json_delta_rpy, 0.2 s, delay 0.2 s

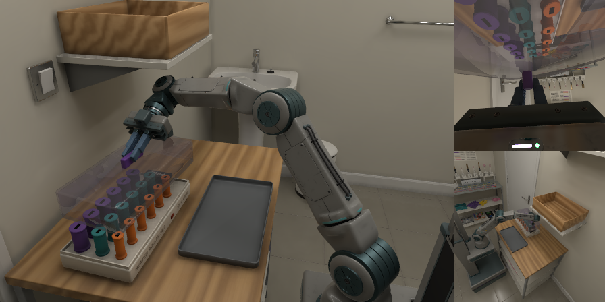R 625 -100 1035, 15 87 -47, -99 17 0, 14. Base. Camera 234 599 1450, 18 -87 -46, -98 -21 1

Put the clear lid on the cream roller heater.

{"arm": {"position": {"x": 0.6, "y": 1.6, "z": -0.2}, "rotation": {"roll": 0.1, "pitch": -0.1, "yaw": 0.8}, "grip": 0.07}}
